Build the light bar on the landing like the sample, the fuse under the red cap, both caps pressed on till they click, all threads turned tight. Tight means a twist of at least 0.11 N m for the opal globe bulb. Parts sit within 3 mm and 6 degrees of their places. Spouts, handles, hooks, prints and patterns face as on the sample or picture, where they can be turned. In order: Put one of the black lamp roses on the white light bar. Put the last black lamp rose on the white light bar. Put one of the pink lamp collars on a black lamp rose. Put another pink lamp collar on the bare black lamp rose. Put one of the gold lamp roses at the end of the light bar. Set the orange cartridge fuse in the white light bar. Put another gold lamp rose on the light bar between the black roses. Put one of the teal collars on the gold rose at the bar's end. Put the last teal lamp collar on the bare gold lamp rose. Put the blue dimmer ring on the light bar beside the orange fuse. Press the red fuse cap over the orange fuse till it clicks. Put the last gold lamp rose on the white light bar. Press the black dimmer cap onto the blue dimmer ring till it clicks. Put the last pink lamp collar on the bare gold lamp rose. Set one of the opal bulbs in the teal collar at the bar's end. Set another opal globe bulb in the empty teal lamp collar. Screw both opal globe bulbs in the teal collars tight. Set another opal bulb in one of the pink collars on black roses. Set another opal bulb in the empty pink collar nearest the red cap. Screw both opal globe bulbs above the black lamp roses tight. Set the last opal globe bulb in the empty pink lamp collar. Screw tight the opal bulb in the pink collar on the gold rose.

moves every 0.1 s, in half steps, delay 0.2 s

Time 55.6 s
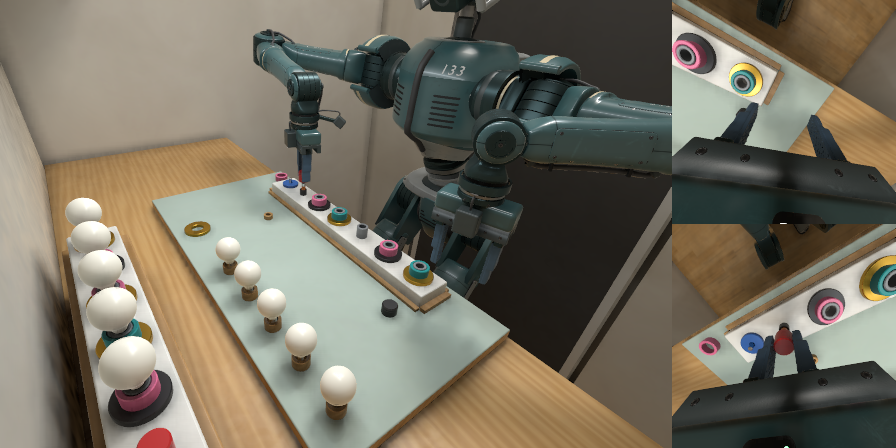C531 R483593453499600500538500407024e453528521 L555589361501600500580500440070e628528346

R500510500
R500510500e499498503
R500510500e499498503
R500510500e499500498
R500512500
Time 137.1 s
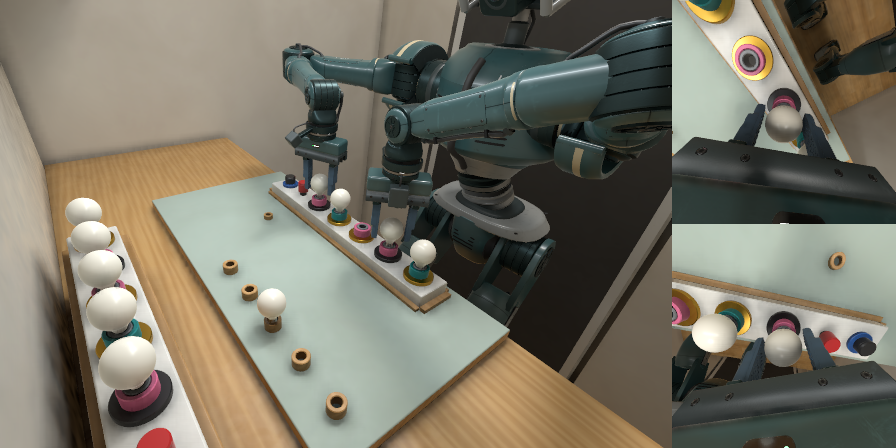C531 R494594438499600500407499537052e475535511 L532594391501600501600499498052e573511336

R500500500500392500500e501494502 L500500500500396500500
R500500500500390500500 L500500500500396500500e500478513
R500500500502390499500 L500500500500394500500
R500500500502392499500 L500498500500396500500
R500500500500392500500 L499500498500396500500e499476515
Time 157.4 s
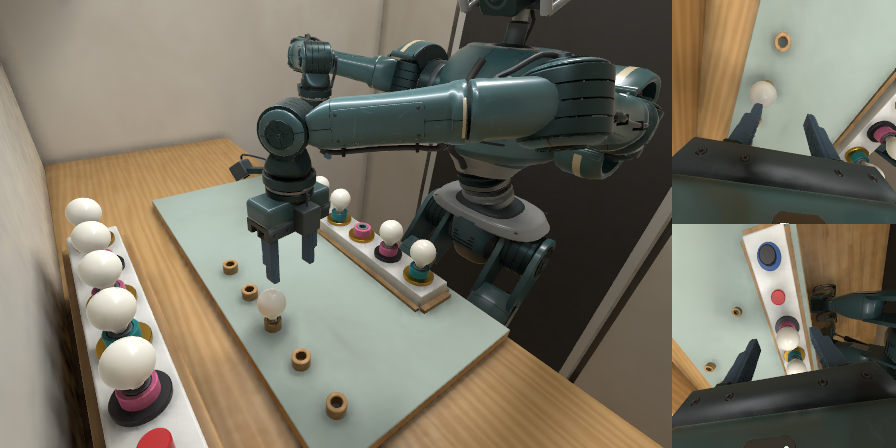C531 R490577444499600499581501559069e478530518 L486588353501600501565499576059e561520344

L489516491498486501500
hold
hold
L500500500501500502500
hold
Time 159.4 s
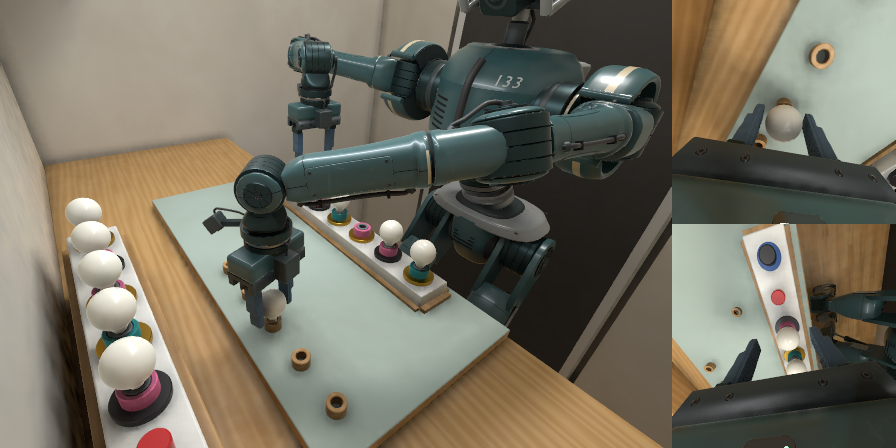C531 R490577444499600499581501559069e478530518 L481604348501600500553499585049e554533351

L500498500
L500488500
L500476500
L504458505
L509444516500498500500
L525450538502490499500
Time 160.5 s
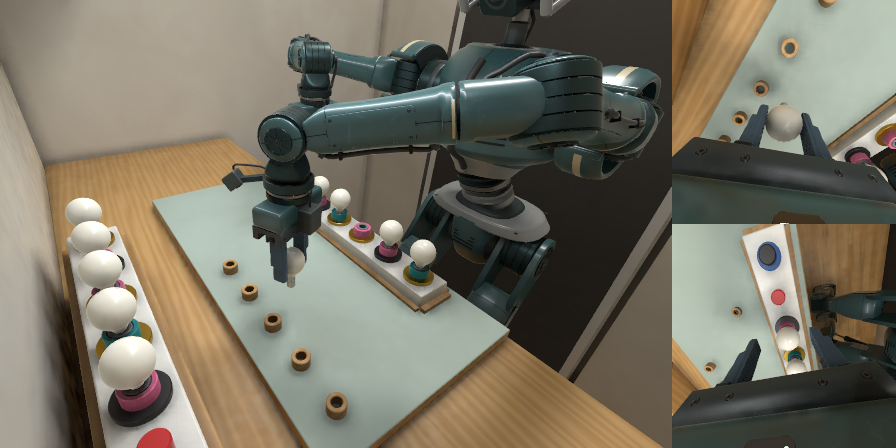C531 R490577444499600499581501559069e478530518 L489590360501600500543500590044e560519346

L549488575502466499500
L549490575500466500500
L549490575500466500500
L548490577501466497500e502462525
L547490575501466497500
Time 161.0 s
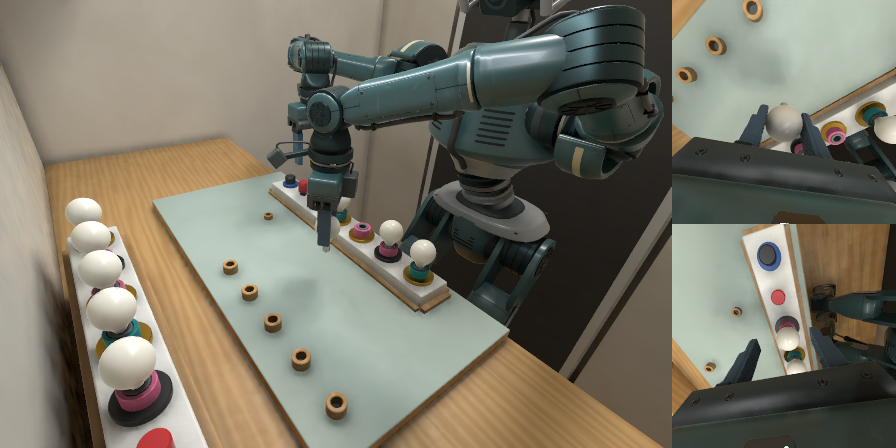C531 R490577444499600499581501559069e478530518 L501587379501600501517499599044e564509346

L548492573500466500500
L545496568500468500500
L537502557502472499500
L525510540502474499500
L516512522500472500500
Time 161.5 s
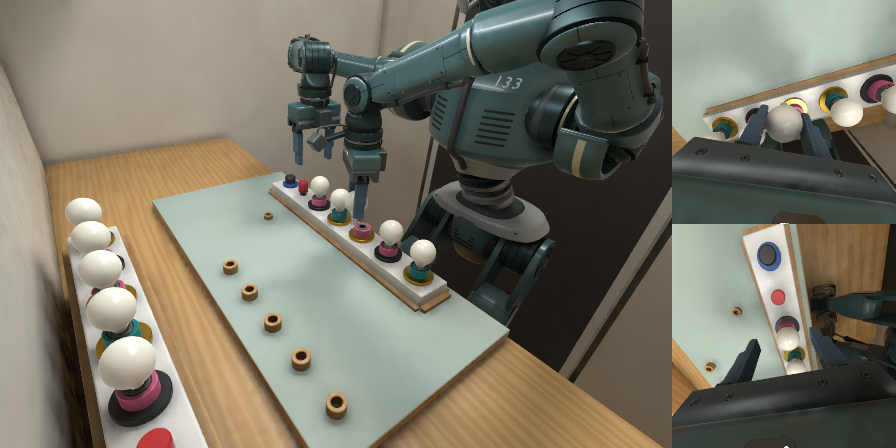C531 R490577444499600499581501559069e478530518 L515585401501600500482500598044e564499353

L505508509500452500500
L501504502500428500500
L500500500500418500500
L500498500500416500500e505470528
L500498500500416500500
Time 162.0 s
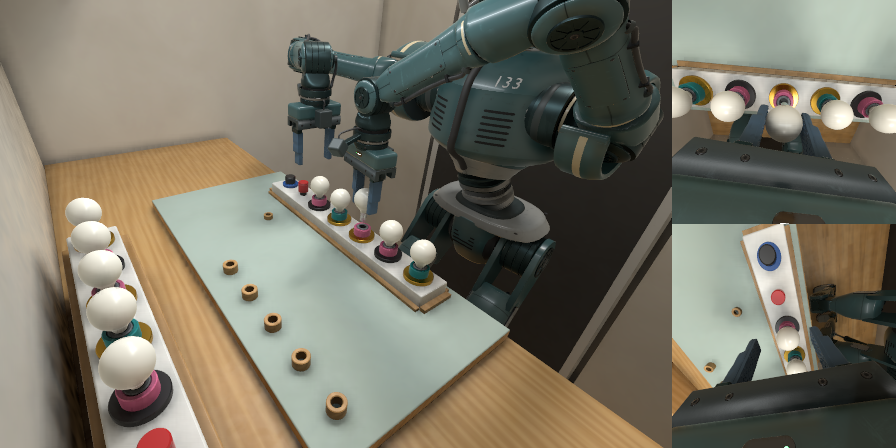C531 R490577444499600499581501559069e478530518 L519587407501600501443500582044e563495359

L500500500499416498500
L500502500499416498500
L497500499500422500500
L499498498500452500500
hold
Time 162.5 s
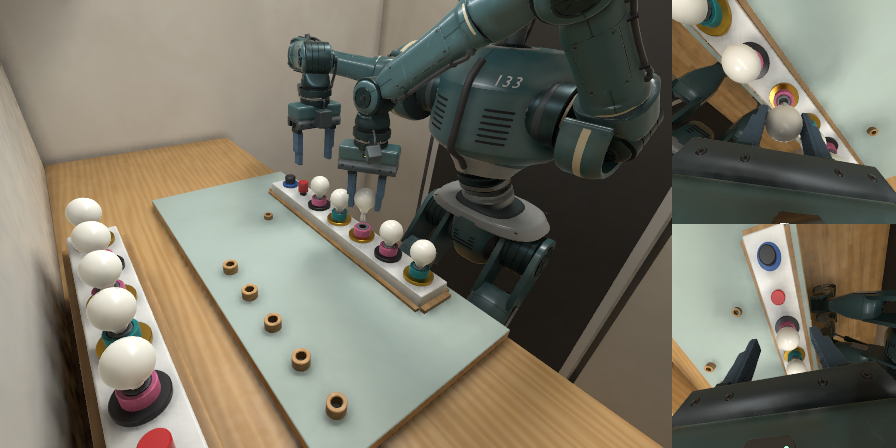C531 R490577444499600499581501559069e478530518 L519587407501600501401501516044e564488367

hold
L501500502500500500500
hold
hold
hold
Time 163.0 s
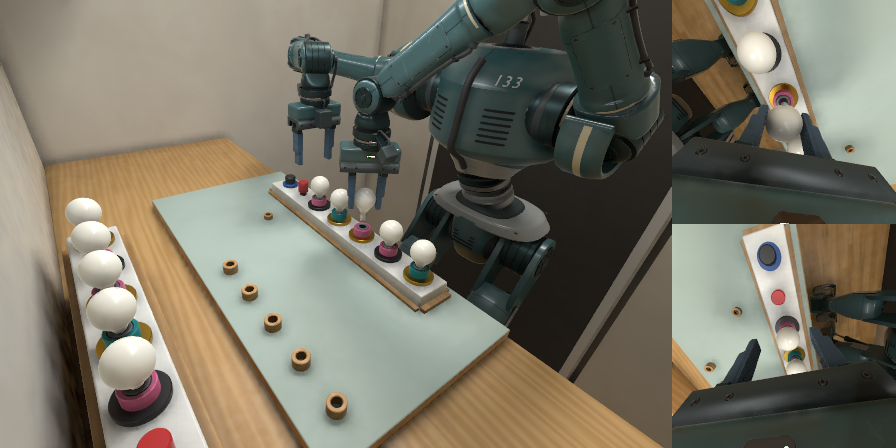C531 R490577444499600499581501559069e478530518 L519587407501600501400501495044e565486369

L502504499
L504506499499500503500
L502508499
L500508500
L500510500
L500510500
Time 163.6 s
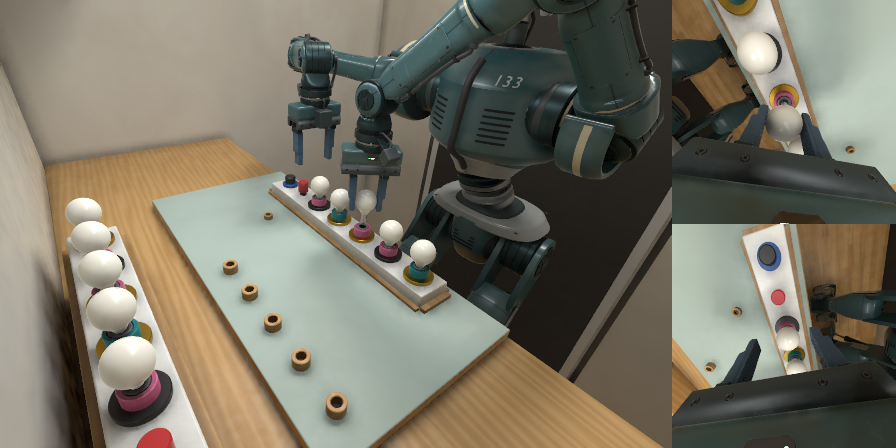C531 R490577444499600499581501559069e478530518 L520588407500600500400500495044e565486370

L500510500
L500510500
L500510500
L500510500
L500510500
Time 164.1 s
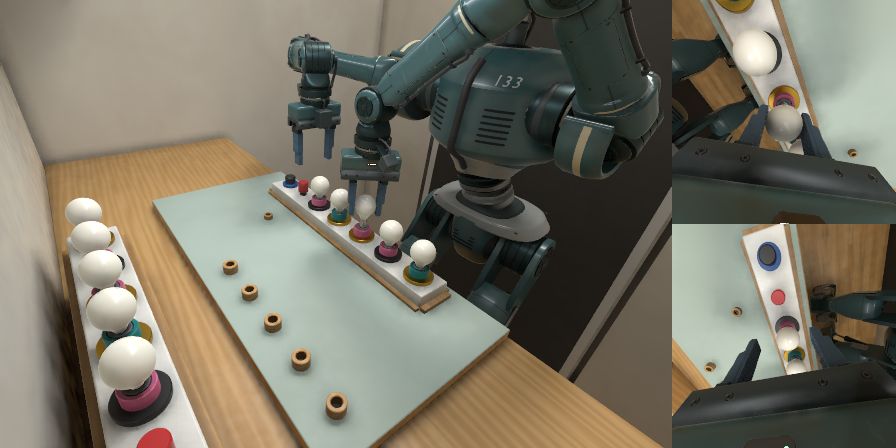C531 R490577444499600499581501559069e478530518 L519590407500600500400500495044e563487370

L500510500
L500510500
L500510500
hold
hold
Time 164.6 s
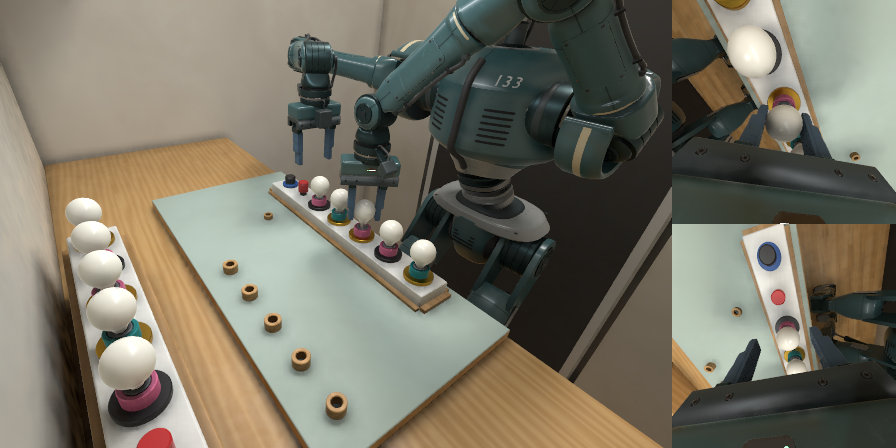C531 R490577444499600499581501559069e478530518 L519593407500600500400500495044e562488371

L500506500500546500500
L500506500500590500500
L500506500500606500500
L500506500500606500500
L501506502500606500500
L501506502500608500500
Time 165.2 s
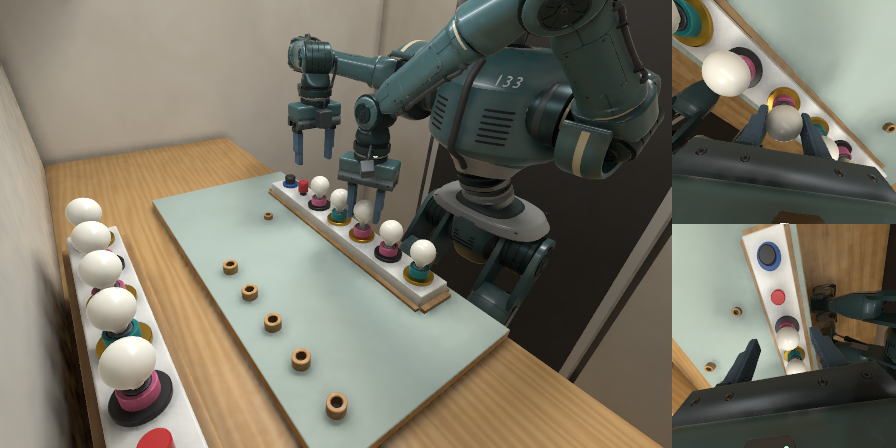C531 R490577444499600499581501559069e478530518 L519593407500600500411500546044e561492365

L501506502499608498500
L501506502499608498500
L501506502500608500500
L501506502500608500500
L501506502500608500500e497526484
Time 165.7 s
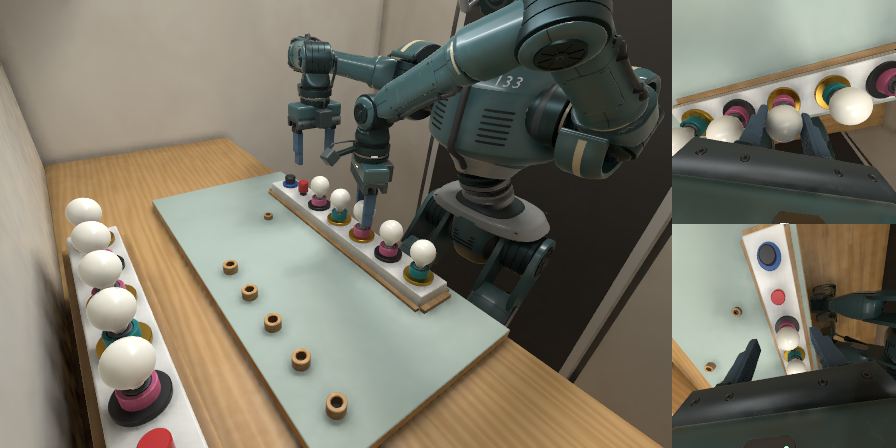C531 R490577444499600499581501559069e478530518 L519594407500600500491500600044e560501356

L501506502500608500500
L501506502500608500500
L501504502500608500500
L501504502500608500500
L501504502500608500500e497522490
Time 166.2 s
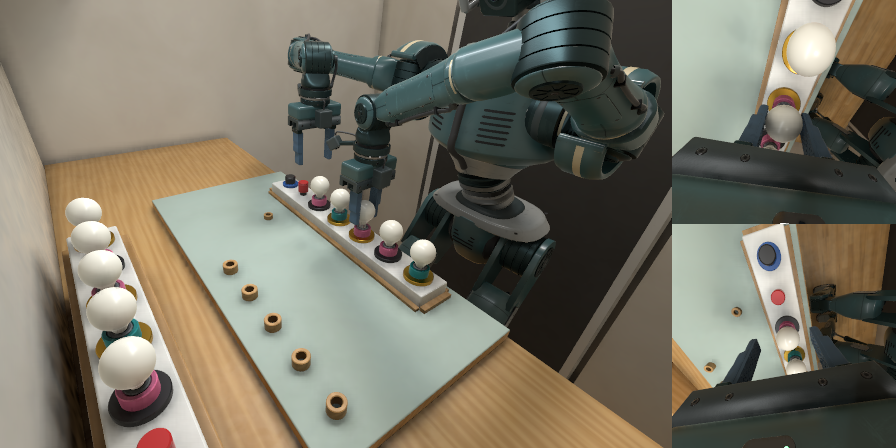C531 R490577444499600499581501559069e478530518 L519594407500600500573500568044e559508351

L501504502500608500500
L501504502500608500500
L501504502500608500500
L501504502500608500500
L501504502500608500500e499516496
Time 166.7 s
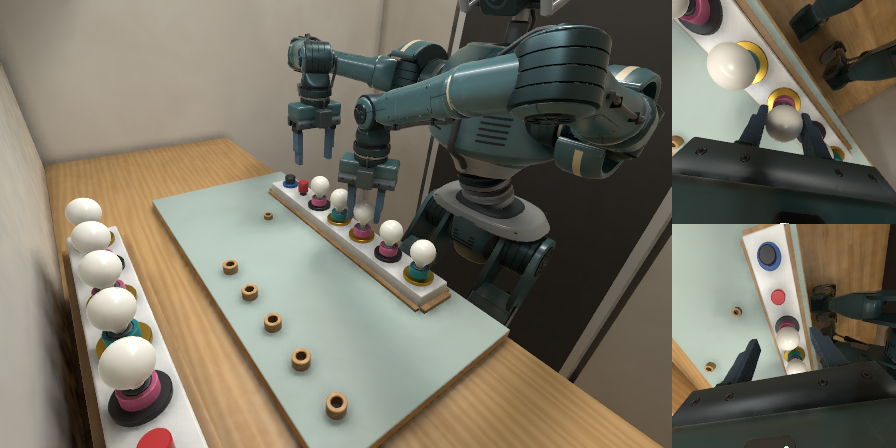C531 R490577444499600499581501559069e478530518 L519594407500600500597500475044e559514348

L501504502500608500500
L501504502500608500500
L501504502500608500500
L501504502500606500500e499512496
L501504502500600500500
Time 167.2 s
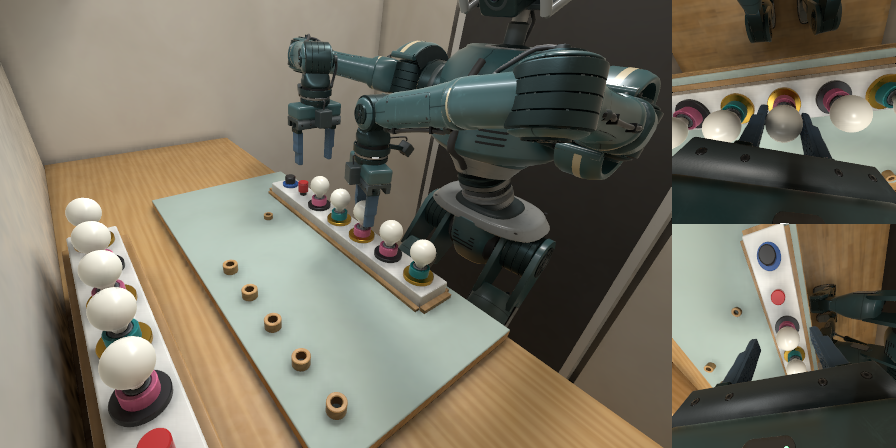C531 R490577444499600499581501559069e478530518 L519594407500600500520500402044e559519346

L501504502500564500500
hold
hold
hold
L500500500
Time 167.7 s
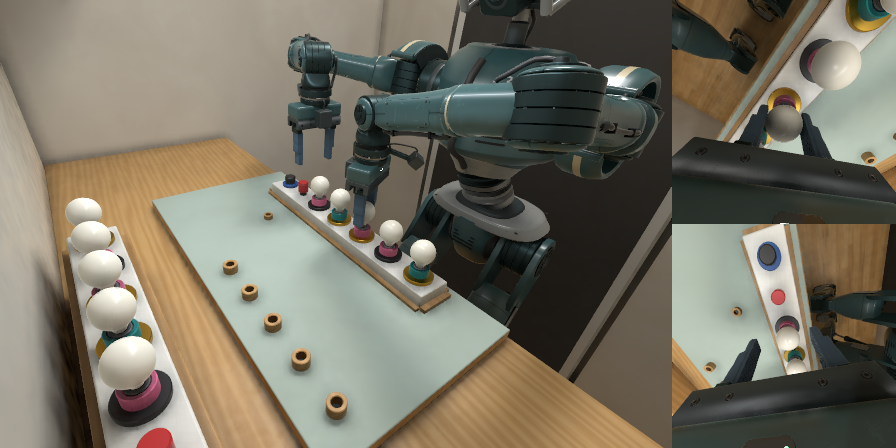C531 R490577444499600499581501559069e478530518 L519594407500600501455501411044e559521345

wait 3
L500500500500500500510
L500500500500500500508
hold
hold
L500500500500484500500
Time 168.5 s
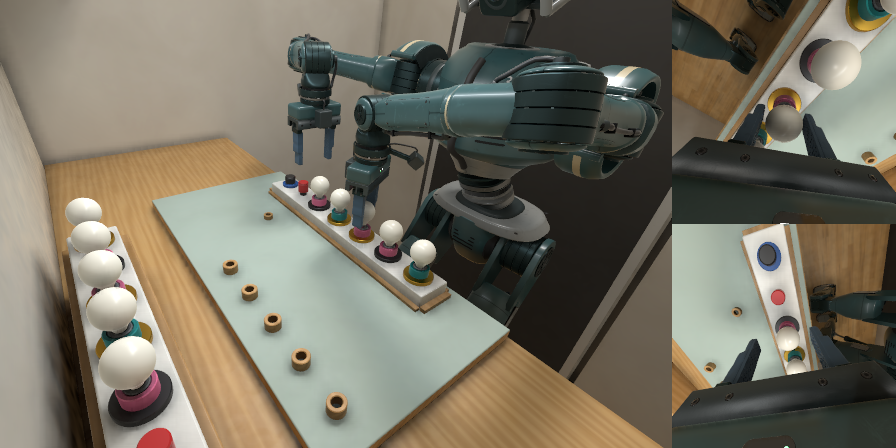C531 R490577444499600499581501559069e478530518 L519594407500600501455501411052e559521345

L501502502500446500500
L501504502500412500500
L500502500500400500500
L500500500500396500500e500482506
L500500500502396499500
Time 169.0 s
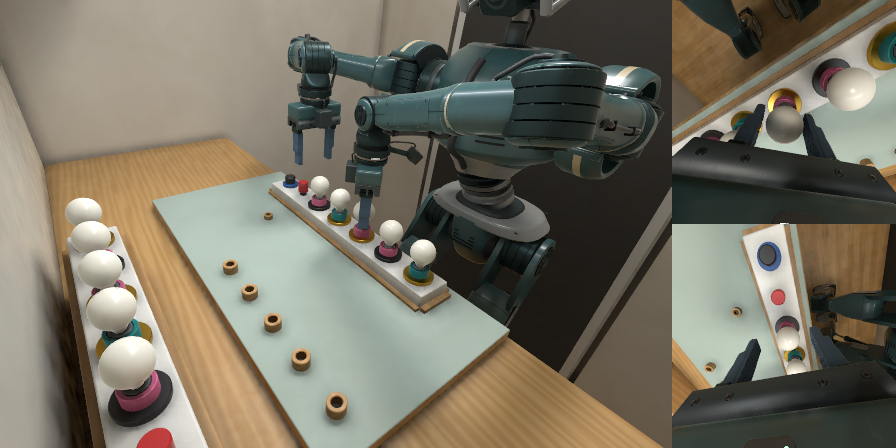C531 R490577444499600499581501559069e478530518 L520595407500600501500501400052e559521346

L500500500502398499500
L499500498500398500500e502480506
L500500500499396498500
L501498502502396499500
L500500500502398499500
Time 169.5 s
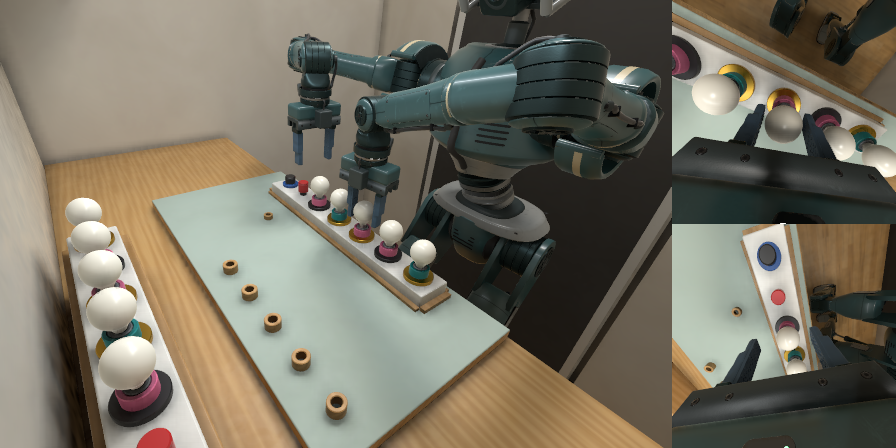C531 R490577444499600499581501559069e478530518 L519594407500600500583500444052e559516347

L501500497500398500500e501478510
L500500500500398500500
L500498500500398500500
L499500498500396500500
L500500500500396500500e502474514
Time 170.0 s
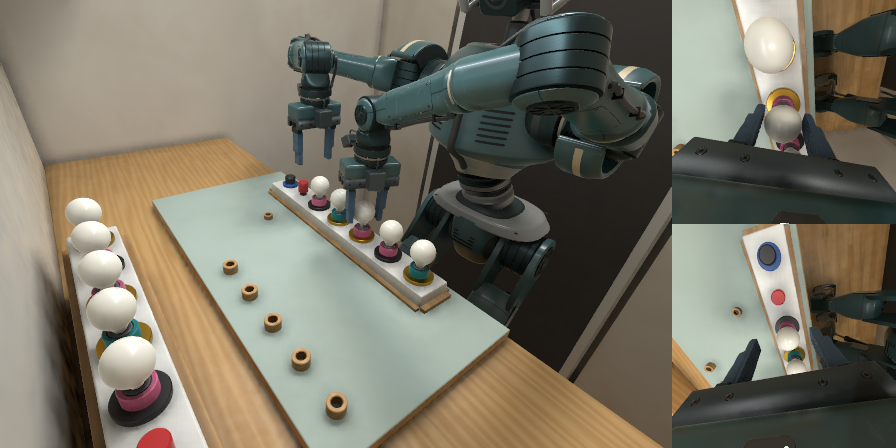C531 R490577444499600499581501559069e478530518 L520594407500600501593500537052e559511350

L501500502502398499500
L500498500502398499500
L499500498500398500500
L500500500500398500500e501470523
L500500500500398500500
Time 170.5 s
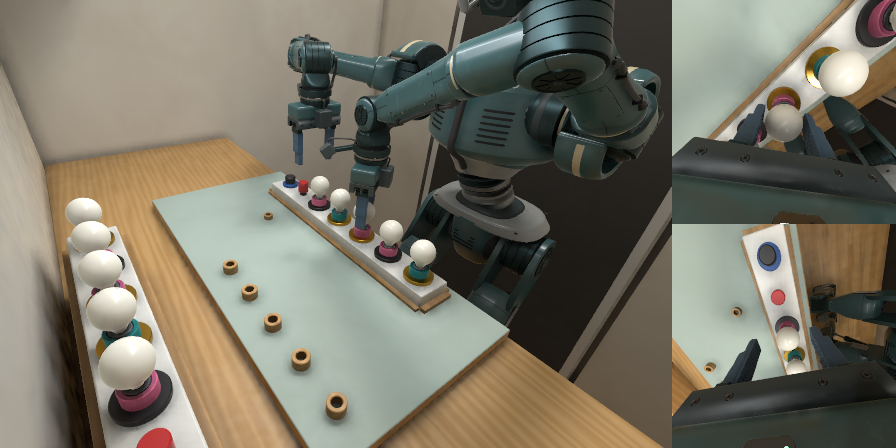C531 R490577444499600499581501559069e478530518 L520594407500600501521499598052e560505353

L500498500500398500500
L500500500500412500500
L500500500500452500500
hold
hold
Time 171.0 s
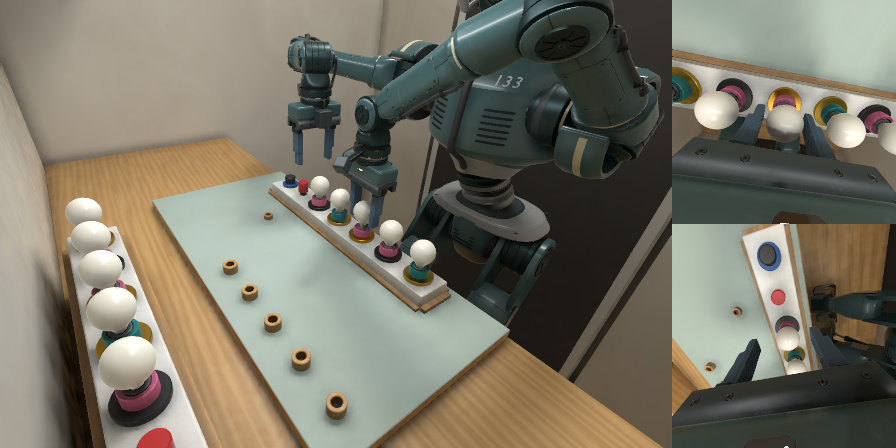C531 R490577444499600499581501559069e478530518 L520594407500600500439500579052e560498359

L500500500500502500489
hold
hold
hold
L501500497500518500500
